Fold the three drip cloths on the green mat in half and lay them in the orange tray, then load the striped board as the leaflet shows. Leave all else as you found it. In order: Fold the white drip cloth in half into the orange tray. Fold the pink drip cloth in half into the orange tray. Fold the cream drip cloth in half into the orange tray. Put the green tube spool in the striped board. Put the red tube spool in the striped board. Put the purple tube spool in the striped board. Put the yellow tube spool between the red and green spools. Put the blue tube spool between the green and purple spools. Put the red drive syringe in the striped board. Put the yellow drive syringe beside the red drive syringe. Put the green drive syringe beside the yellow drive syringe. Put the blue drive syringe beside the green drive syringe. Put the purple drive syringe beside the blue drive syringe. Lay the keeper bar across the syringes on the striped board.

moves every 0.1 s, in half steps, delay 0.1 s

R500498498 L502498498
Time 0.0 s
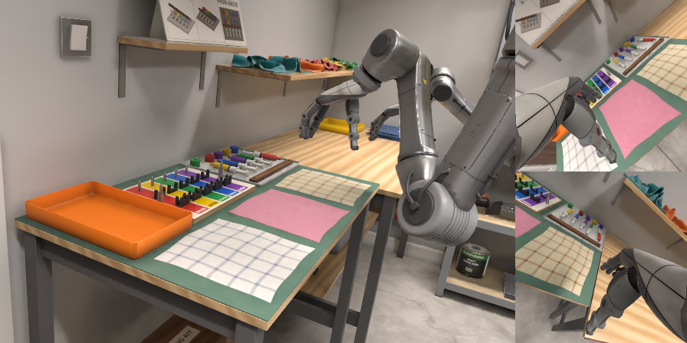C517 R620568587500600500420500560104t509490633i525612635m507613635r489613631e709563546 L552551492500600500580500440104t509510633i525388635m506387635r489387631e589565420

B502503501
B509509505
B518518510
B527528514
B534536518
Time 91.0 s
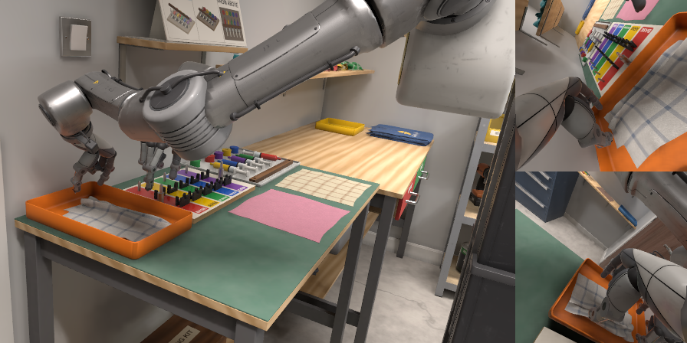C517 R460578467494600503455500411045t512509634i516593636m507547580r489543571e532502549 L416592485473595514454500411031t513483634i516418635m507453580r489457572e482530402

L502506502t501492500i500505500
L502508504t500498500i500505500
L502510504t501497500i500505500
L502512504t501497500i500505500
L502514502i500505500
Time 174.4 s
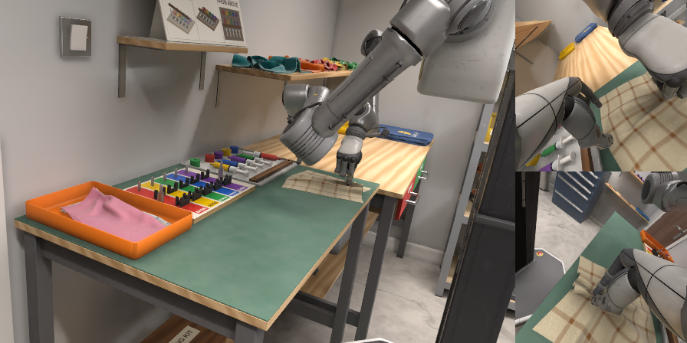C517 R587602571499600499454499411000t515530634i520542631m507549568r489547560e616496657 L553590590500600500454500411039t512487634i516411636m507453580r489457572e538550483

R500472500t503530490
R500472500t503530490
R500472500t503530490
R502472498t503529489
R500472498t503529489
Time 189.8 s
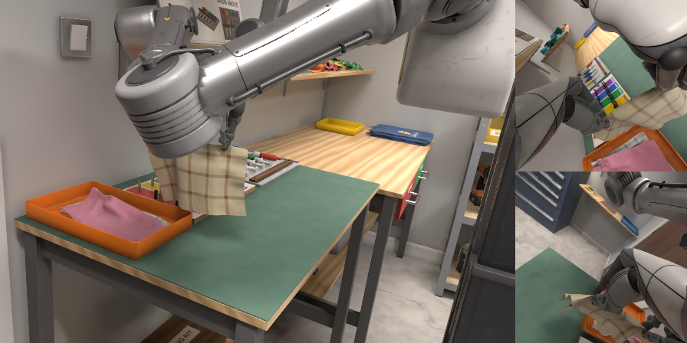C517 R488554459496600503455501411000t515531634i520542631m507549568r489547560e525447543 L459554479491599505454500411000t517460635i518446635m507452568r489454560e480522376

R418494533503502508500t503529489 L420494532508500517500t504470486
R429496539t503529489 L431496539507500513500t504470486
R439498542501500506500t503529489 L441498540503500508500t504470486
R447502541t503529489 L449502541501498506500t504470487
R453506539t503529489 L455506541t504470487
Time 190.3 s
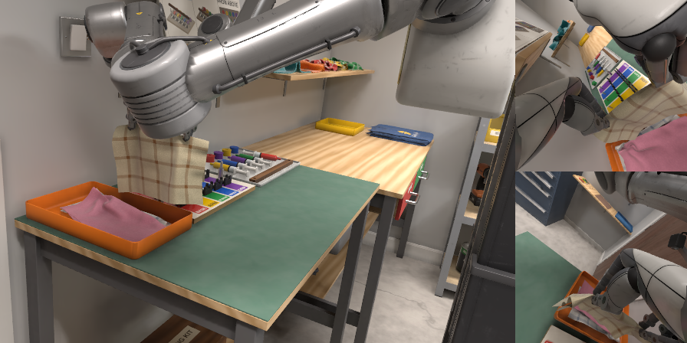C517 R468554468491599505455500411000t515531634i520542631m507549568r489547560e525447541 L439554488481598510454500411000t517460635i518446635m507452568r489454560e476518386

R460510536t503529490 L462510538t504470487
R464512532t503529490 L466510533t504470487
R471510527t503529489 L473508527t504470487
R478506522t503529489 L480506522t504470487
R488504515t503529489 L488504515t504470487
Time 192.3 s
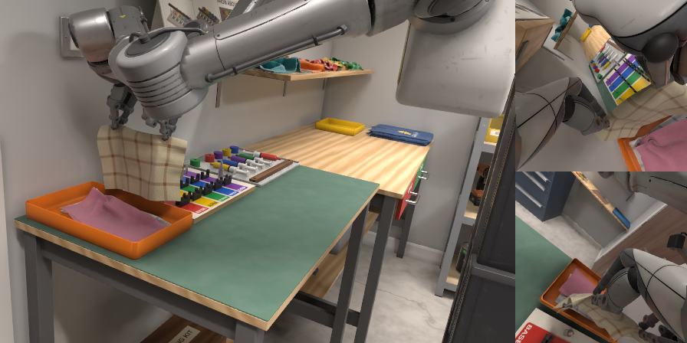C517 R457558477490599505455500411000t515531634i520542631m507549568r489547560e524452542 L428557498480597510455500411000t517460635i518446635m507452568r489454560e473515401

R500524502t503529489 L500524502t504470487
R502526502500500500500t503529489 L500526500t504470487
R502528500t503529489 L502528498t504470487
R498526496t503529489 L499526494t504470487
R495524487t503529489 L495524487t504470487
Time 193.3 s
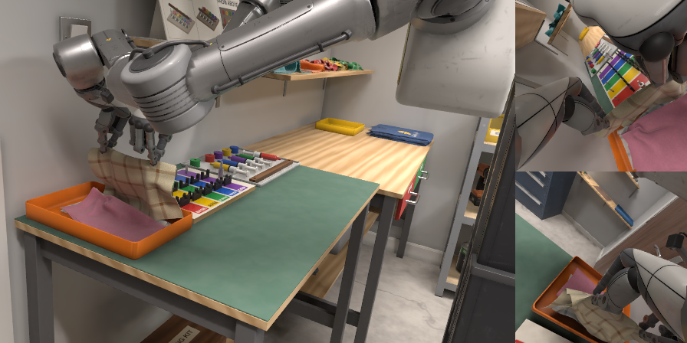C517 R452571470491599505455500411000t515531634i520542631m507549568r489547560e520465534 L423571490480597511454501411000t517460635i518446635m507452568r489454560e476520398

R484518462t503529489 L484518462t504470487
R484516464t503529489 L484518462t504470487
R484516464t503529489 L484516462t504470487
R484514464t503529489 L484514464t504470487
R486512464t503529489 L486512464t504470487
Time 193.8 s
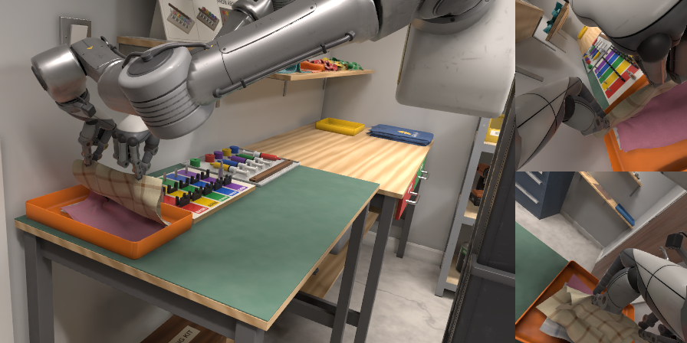C517 R447576460491599505455500411000t515531634i520542631m507549568r489547560e517471523 L418576480480597511454501411000t517460635i518446635m507452568r489454560e476520394

R488508466t503529489e494532459 L488508466t504470487
R489508471t503529489e498532464 L487506468t504470487
R491506475t503529489e499530468 L489504473t504470487
R490504477t503529489e499530468 L490502477t504470487
R492502481t503529489e501528474 L494502481t504470487
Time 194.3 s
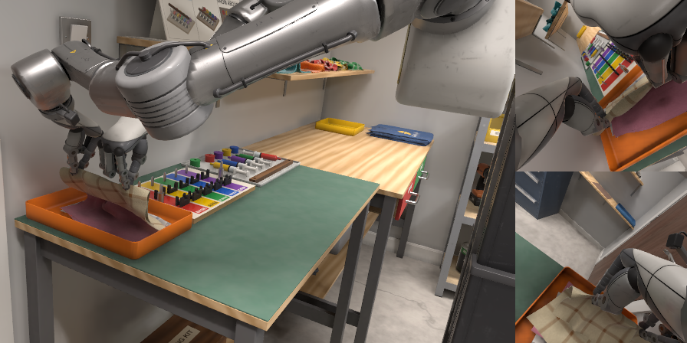C517 R443579452491599505454500411000t515531634i520542631m507549568r489547560e516477514 L413579472480597511454501411000t517460635i518446635m507452568r489454560e476520391

R496500485t503529489e500522478 L496500485t504470487
R501498492t503529489e501516488 L499500492t504470487
R502496496t503529489 Lt504470487
Rt503529489 Lt504470487
Rt503529489 Lt504470487
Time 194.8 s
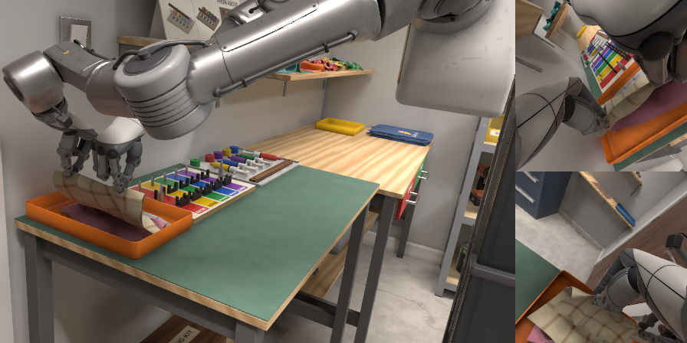C517 R441579449491599505454500411000t515531634i520542631m507549568r489547560e516480510 L412579469480597511454501411000t517460635i518446635m507452568r489454560e476520390

Rt503529489 Lt504470487
Rt503529489 Lt504470487
Rt503529489 Lt504470487
Rt503529489 L504496498t504470487
Rt503529489 Lt504470487
Rt503529489 Lt504470487
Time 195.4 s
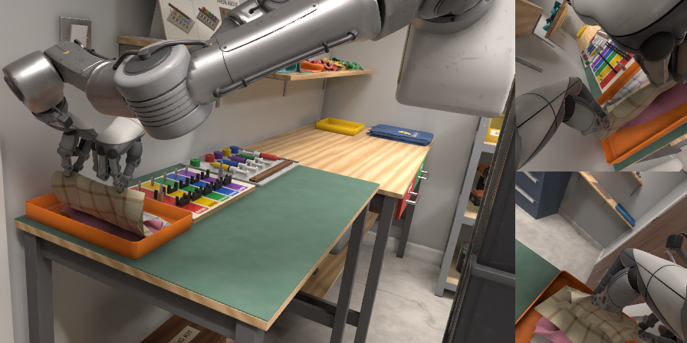C517 R441579449491599505455500411000t515531634i520542631m507549568r489547560e516480510 L412579469480597511454501411000t517460635i518446635m507452568r489454560e476520390

Rt503529489 Lt504470487
Rt503529489 Lt504470487
Rt503529489 Lt504470487
Rt503529489 Lt504470487
Rt503529489 Lt504470487
Rt503529489 Lt504470487
Rt503529489 Lt504470487
Rt503529489 Lt504470487
Rt503529489 Lt504470487
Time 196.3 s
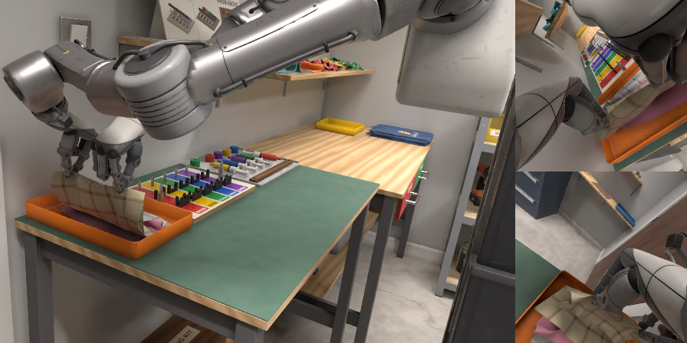C517 R441579449491599505455500411000t515531634i520542631m507549568r489547560e516480510 L412579469480597511454501411000t517460635i518446635m507452568r489454560e476520390

Rt503529489 Lt504470487
Rt503529489 Lt504470487
R506498505t503529489 L506496505t504470487
R509496511t503529489 L509496509t504470487
R512494517t503529489 L512494517t504470487
R514490524t503529489e501500524 L516490522t504470487
R517488528t503529489e501498530 L515486526t504470487
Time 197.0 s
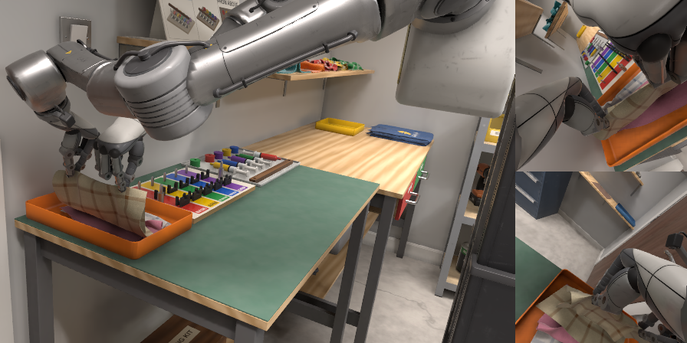C517 R442579451491599505455500411000t515531634i520542631m507549568r489547560e516479512 L413579471480597511454501411000t517460635i518446635m507452568r489454560e476520390

R519486530t503529489 L517484528t504470487
R519482530t503529489 L517482530t504470487
R517478530t503529489 L517478530t504470487
R517474528t503529489 L517472530498500500500t504470487
R517470528t503529489 L519468528t504470487
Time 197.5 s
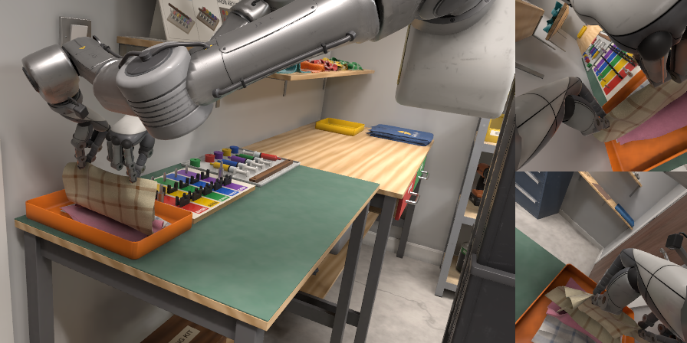C517 R446575458490599505454500411000t515531634i520542631m507549568r489547560e517474522 L416576478480597511454500411000t517460635i518446635m507452568r489454560e476520392

R517462528t503529489 L517462526t504470487
R517456526t503529489 L516458524t504470487
R512452519t503529489 L512452519t504470487
R507452511t503529489 L509450509t504470487
R500452496t503529489 L500450496t504470487
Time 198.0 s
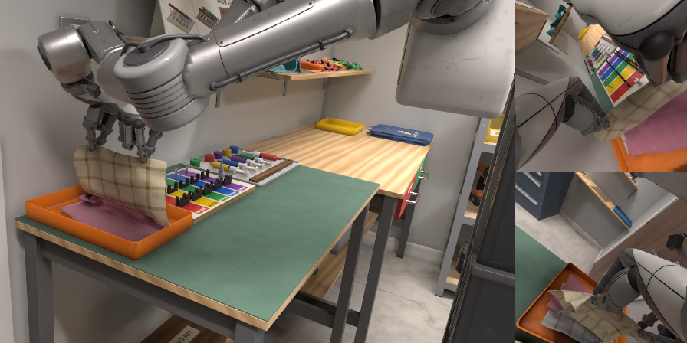C517 R449566464490599505454500411000t515531634i520542631m507549568r489547560e518464529 L420566484480598510454500411000t517460635i518446635m507452568r489454560e474518394

R494454479t503529489 L492454479t504470487
R488462466t503529489 L487464468t504470487
R484478464t503529489 L484478464t504470487
R486492466t503529489 L484490464t504470487
R485496468t503529489 L486496466t504470487
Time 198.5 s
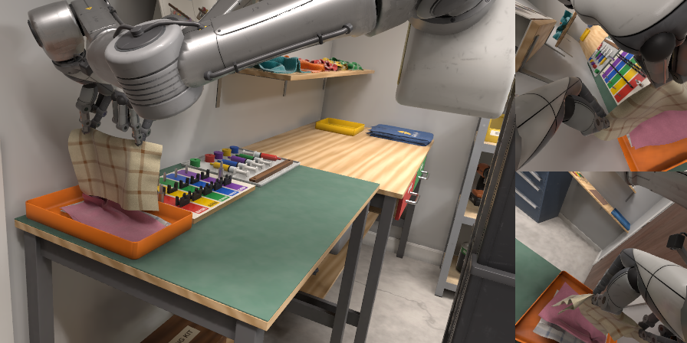C517 R446557459491599505455500411000t515531634i520542631m507549568r489547560e517457524 L417557479480597510454500411000t517460635i518446635m507452568r489454560e473513390

R485498468t503529489 L487498468t504470487
R487498468t503529489 L487498468t504470487
R489498469t503529489 L487498468t504470487
R489498471t503529489 L489498471t504470487
R490500477t503529489 L491500475t504470487
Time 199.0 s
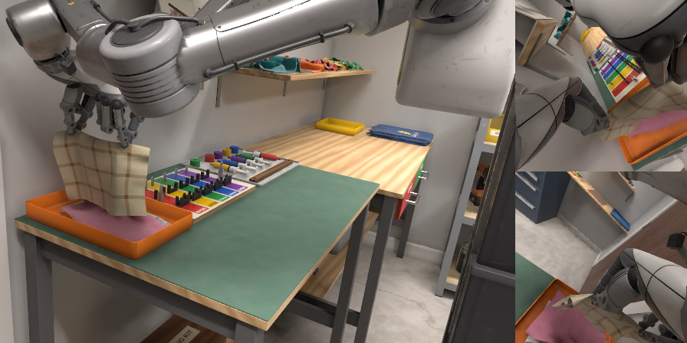C517 R442557450491599505455500411000t515531634i520542631m507549568r489547560e516459514 L413556471480597510454500411000t517460635i518446635m507452568r489454560e473512386

R494500481t503529489 L494500481t504470487
R497498488t503529489 L497498488t504470487
Rt503529489 Lt504470487
Rt503529489 L502496500t504470487
R504498502t503529489 Lt504470487
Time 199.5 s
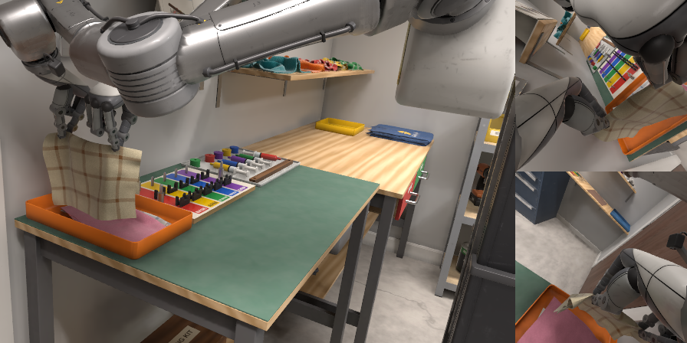C517 R440557446491599505455500411000t515531634i520542631m507549568r489547560e515461509 L411557466480598510454500411000t517460635i518446635m507452568r489454560e473511384

Rt503529489 Lt504470487
Rt503529489 Lt504470487
Rt503529489 Lt504470487
Rt503529489 Lt504470487
Rt503529489 Lt504470487
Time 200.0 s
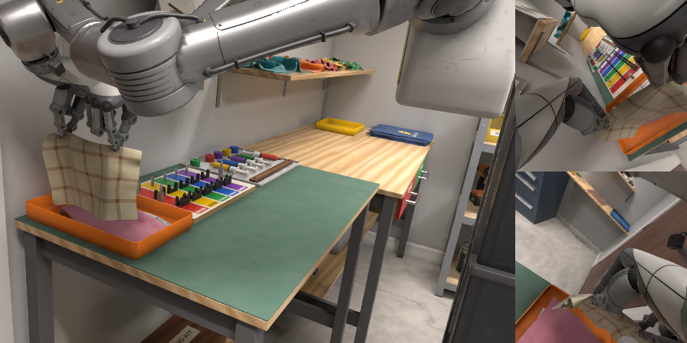C517 R440557446491599505455500411000t515531634i520542631m507549568r489547560e515461509 L410557466480598510454500411000t517460635i518446635m507452568r489454560e473511384

Rt503529489 Lt504470487
Rt503529489 Lt504470487
Rt503529489 Lt504470487
Rt503529489 Lt504470487
Rt503529489 Lt504470487
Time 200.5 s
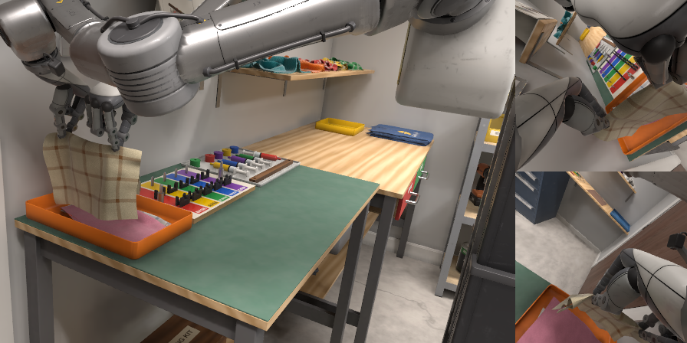C517 R440557446491599505455500411000t515531634i520542631m507549568r489547560e515461509 L410557466480598510454500411000t517460635i518446635m507452568r489454560e473511384

Rt503529489 Lt504470487
Rt503529489 Lt504470487
R506498505t503529489 L506498505t504470487
R509498511t503529489 L507498511t504470487
R510498517t503529489 L510498517t504470487
R514498524t503529489 L514496524t504470487
R515498528t503529489 L515498528t504470487
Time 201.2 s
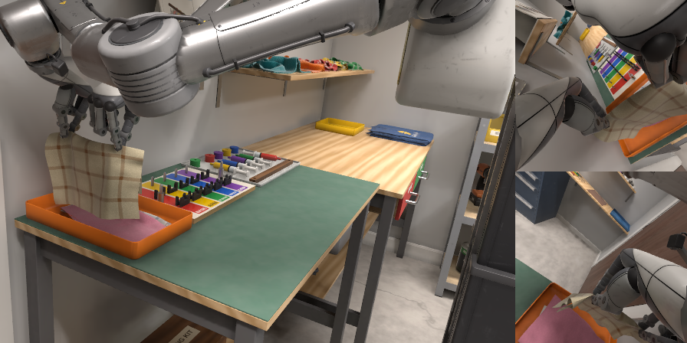C517 R440557448490599505455500411000t515531634i520542631m507549568r489547560e515460511 L411557468480598510454500411000t517460635i518446635m507452568r489454560e473512385

R517498532t503529489 L515498530t504470487e496496522
R516498534t503529489 L517498532500498500500t504470487
R516498536t503529489 L516498534t504470487
R516500534t503529489 L518500534t504470487
R516500534t503529489 L516500534502500502500t504470487
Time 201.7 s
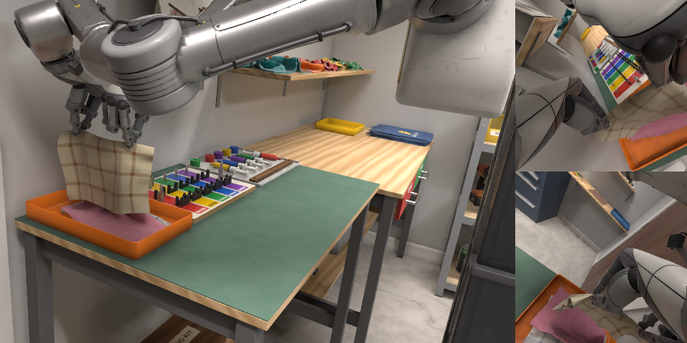C517 R444557456490599505454500411000t515531634i520542631m507549568r489547560e517458520 L414557476480598510455500411000t517460635i518446635m507452568r489454560e472512389

R517502532t503529489 L517500530t504470487
R515502528t503529489 L515500528t504470487
R514504524500500498500t503529489 L514502524t504470487
R512508519t503529489 L510506519t504470487
R510514517t503529489 L508514515t504470487
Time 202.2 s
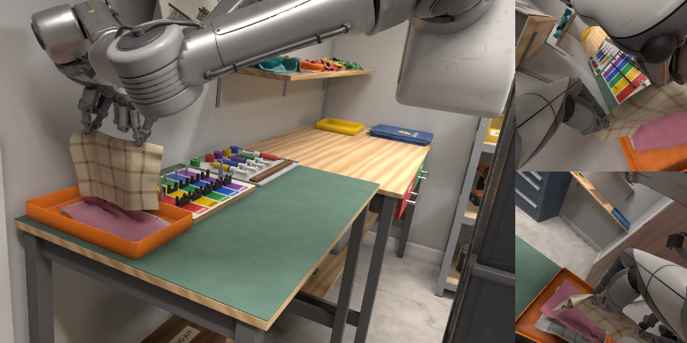C517 R447558463491599505455500411000t515531634i520542631m507549568r489547560e518458527 L417558483480597510455500411000t517460635i518446635m507452568r489454560e473513393

R506520515t503529489 L509522513t504470487
R507526511t503529489 L509526511t504470487
R505528507t503529489 L505526507t504470487
R502528498t503529489 L502526498t504470487
R497528490t503529489 L497528488t504470487
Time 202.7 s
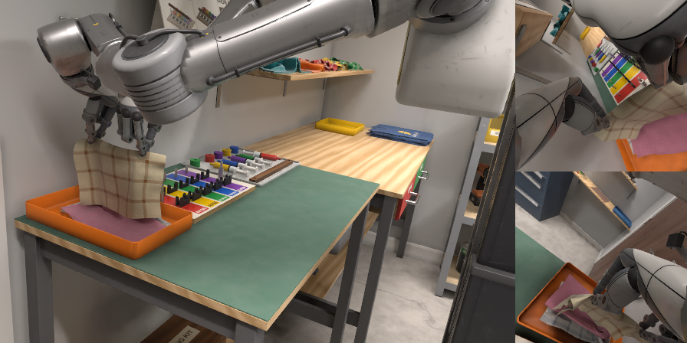C517 R448565466491600505455500411000t515531634i520542631m507549568r489547560e518463529 L418565486480597510455500411000t517460635i518446635m507452568r489454560e474516396

R494526481500500502500t503529489 L494526481t504470487
R492524477t503529489 L492526479t504470487
R494524479t503529489 L494524479t504470487
R496522483t503529489 L496522483t504470487
R495520487t503529489 L496518485t504470487
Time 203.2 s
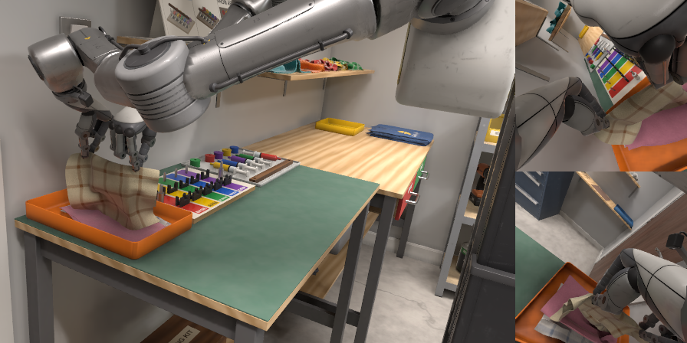C517 R445572461491599505455500411000t515531634i520542631m507549568r489547560e517470524 L416572481480597511455500411000t517460635i518446635m507452568r489454560e475518395

R497518488t503529489 L497518490t504470487
R499516490t503529489 L497516490t504470487
R499514492t503529489 L499514492t504470487
R499512494t503529489 L501510492t504470487
R501510494t503529489 L501510494t504470487
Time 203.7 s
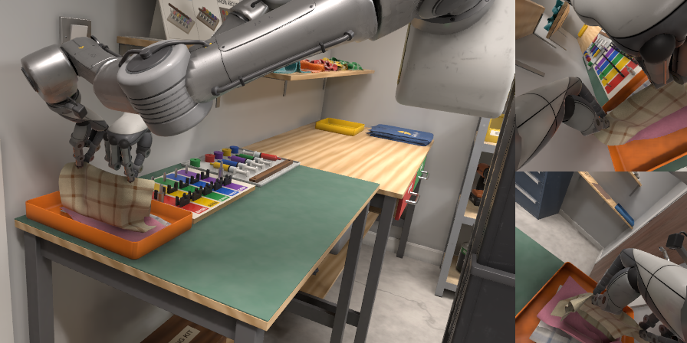C517 R444577458491599505455500411000t515531634i520542631m507549568r489547560e517476520 L414577478480597511455500411000t517460635i518446635m507452568r489454560e476520395

R500508496t503529489 L501508494t504470487
R502506496t503529489 L502506496t504470487
R502502498t503529489 L502502498t504470487
Rt503529489 Lt504470487
Rt503529489 Lt504470487
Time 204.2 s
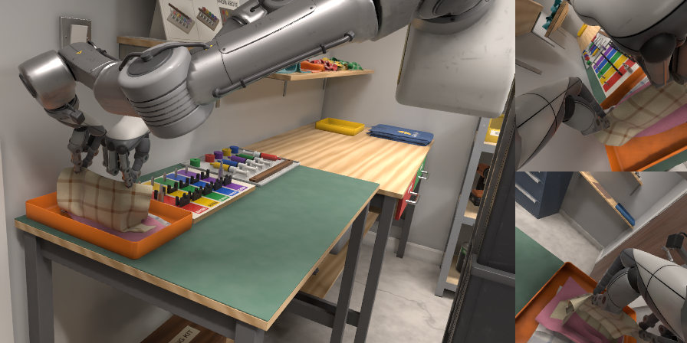C517 R443579457491599505455500411000t515531634i520542631m507549568r489547560e517479518 L414579477480597511455500411000t517460635i518446635m507452568r489454560e476520395

R504498502t503529489 Lt504470487
Rt503529489 Lt504470487
Rt503529489 Lt504470487
Rt503529489 Lt504470487
Rt503529489 Lt504470487
Rt503529489 Lt504470487
Rt503529489 Lt504470487
Rt503529489 Lt504470487
Rt503529489 Lt504470487
Rt503529489 Lt504470487
Rt503529489 Lt504470487
Rt503529489 Lt504470487
Rt503529489 Lt504470487
R504498502t503529489 Lt504470487
R507498507t503529489 L507498507t504470487
R511498513t503529489 L511498511t504470487
R512496517t503529489 L514496518t504470487
R514496520t503529489 L514496520t504470487
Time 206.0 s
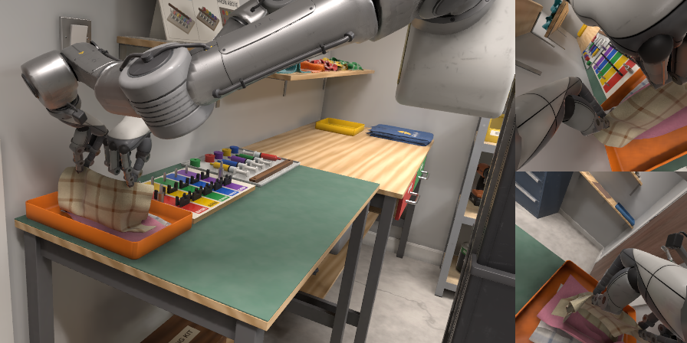C517 R444579459491599505454500411000t515531634i520542631m507549568r489547560e517478520 L415579479480597510455500411000t517460635i518446635m507452568r489454560e476521395

R514496522t503529489 L514496522t504470487
R516498522t503529489 L514498522t504470487
R514498520t503529489 L514498520t504470487
R512498519t503529489 L512498517t504470487
R510498515t503529489 L511496513t504470487
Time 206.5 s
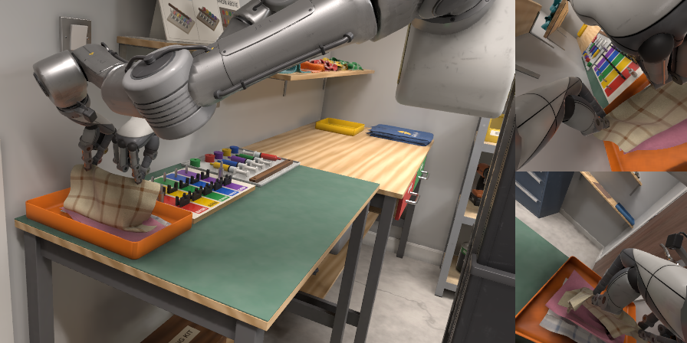C517 R447579464490599505454500411000t515531634i520542631m507549568r489547560e518477526 L418579484480597510455500411000t517460635i518446635m507452568r489454560e477521398

R509500511t503529489 L507498509t504470487
R506502503t503529489 L504500502t504470487
R500506496t503529489 L502506496t504470487
R497514490t503529489 L499514490t504470487
R498520486t503529489 L496520485498502500500t504470487
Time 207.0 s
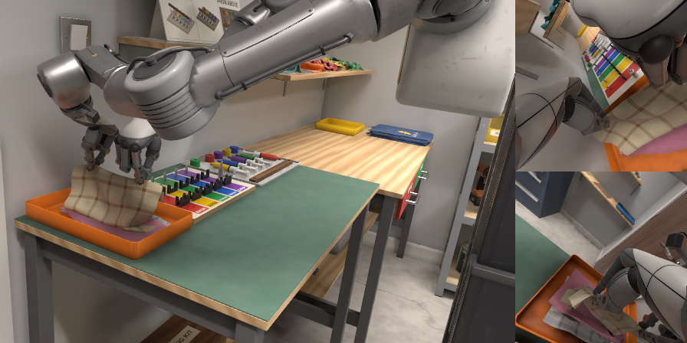C517 R447580465491599505455500411000t515531634i520542631m507549568r489547560e518477527 L418580485480597510455500411000t517460635i518446635m507452568r489454560e477522399

R496520485t503529489 L496520485t504470487
R496518485t503529489 L496518485500500500500t504470487
R496518485t503529489 L498518486t504470487
R496516483t503529489 L496514485t504470487
R496514485t503529489 L496512485t504470487
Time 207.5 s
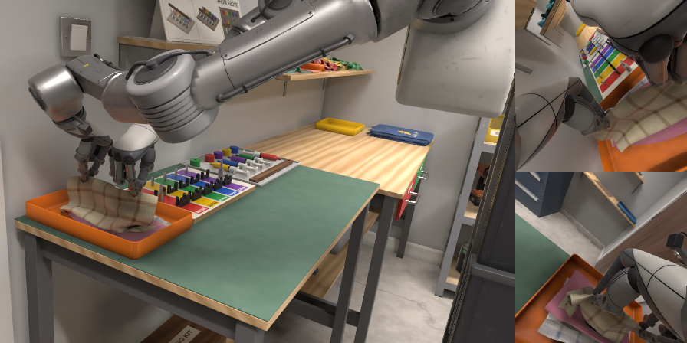C517 R445586460491599504455500411000t515531634i520542631m507549568r489547560e518484522 L416586481480597510455500411000t517460635i518446635m507452568r489454560e478523399

R497512488t503529489 L496512485t504470487
R497512490t503529489 L497512488t504470487
R497508490t503529489e504530482 L499508490t504470487
R499506492t503529489e505530487 L499506492t504470487
R500504496t503529489e503524488 L501504492t504470487
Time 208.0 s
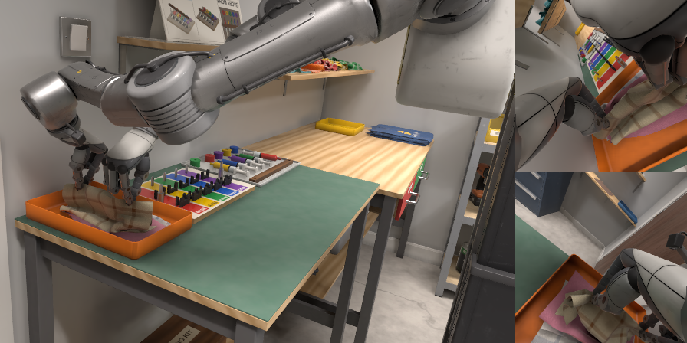C517 R443589457491599505455500411000t515531634i520542631m507549568r489547560e518489517 L414589477480597510454500411000t517460635i518446635m507452568r489454560e478523399

R502502498t503529489e501516488 Lt504470487
Rt503529489e501512492 Lt504470487
Rt503529489 Lt504470487
Rt503529489 Lt504470487
Rt503529489 Lt504470487
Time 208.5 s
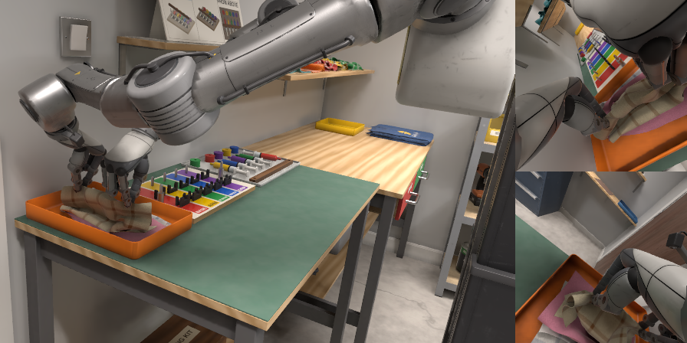C517 R443590457491599505455500411000t515531634i520542631m507549568r489547560e518491516 L414590477480597510455500411000t517460635i518445635m507452568r489454560e478523399

Rt503529489 Lt504470487
R504498498t503529489 L502498498t504470487
R501498494t503529489 L500498496t504470487
R499500490t503529489 L497500492t504470487
R497502488t503529489e504526478 L496502485t504470487
R496504483t503529489e507532475 L494504481t504470487
R494506481t503529489e509536469 L494504481t504470487
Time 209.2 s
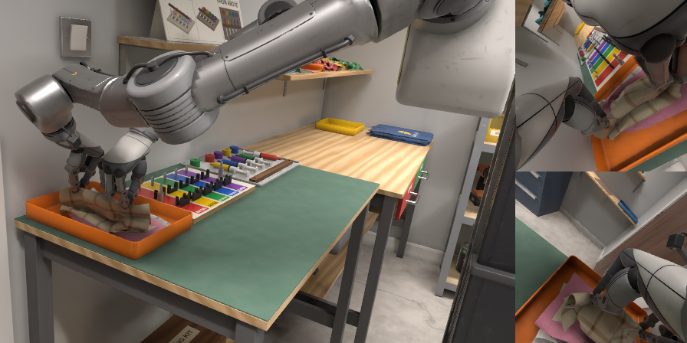C517 R442590455491599505455500411000t515531634i520542631m507549568r489547560e519493514 L413590475480597510455500411000t517460635i518445635m507452568r489454560e478523399

R494508479t503529489e510538463 L494506481t504470487
R494508481t503529489e512542463 L494508481t504470487
R496510481t503529489e514546461 L494510481t504470487
R496510483t503529489e519550458 L494512483t504470487
R497512488t503529489e521550456 L496512483t504470487
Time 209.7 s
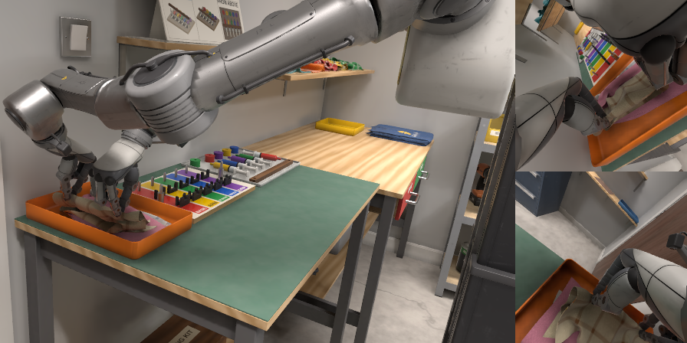C517 R440593450491599505455500411000t515531634i520542631m507549568r489547560e520501506 L410593470480597510454500411000t517460635i518445635m507452568r489454560e477523398

R499510490t503529489e520544460 L497512488t504470487
R503504492t503529489e515534469 L499510490t504470487
R506498499502500502500t503529489e510522483 Lt504470487
R506496503t503529489e507512491 Lt504470487
Rt503529489 Lt504470487
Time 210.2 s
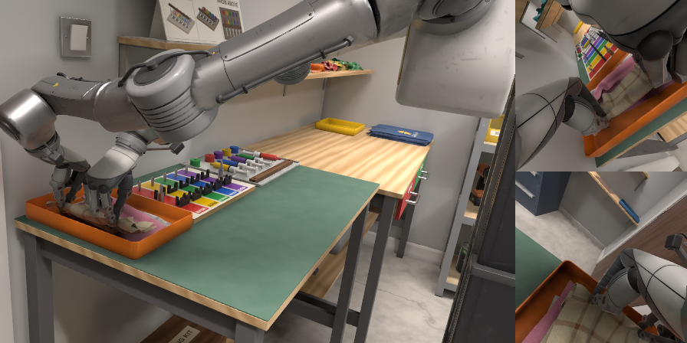C517 R438596447491599505455500411000t515531634i520542631m507549568r489547560e524508499 L409597467480597510454500411000t517460635i518445635m507452568r489454560e477523400

R508496503t503529490 Lt504470487
Rt503529490 Lt504470487
Rt503529490 Lt504470487
Rt503529490 Lt504470487
Rt503529489 Lt504470487
R510494505498500500500t503529489 L506494503t504470487
R511490507t503529489 L506488505t504470487
